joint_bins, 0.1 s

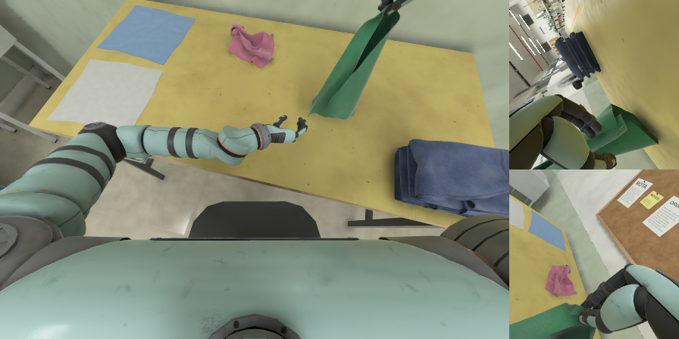R joints 116 99 -91 123 107 -47 36, 489 -233 1138, 22 13 -97, 82 50 26, 0, tips 13 32 105, 18 44 106, 3 42 106. L joints 57 33 -76 120 -1 -41 2, 413 -107 909, 87 -39 -31, 40 92 -5, 30, tips 13 -18 105, 17 -61 105, 4 -61 106. Torso joints 230. Base. Head 0 63. Camera 125 -1 1325, 32 0 -95, 0 -100 0

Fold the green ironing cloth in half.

128 128 128 128 128 128 128 0 128 128 128 128 128 128 128 128 128 128 121 126 120 122 130 125 97 128 128 128 128 128 128 128 128 128 128 128 128 128 128 128
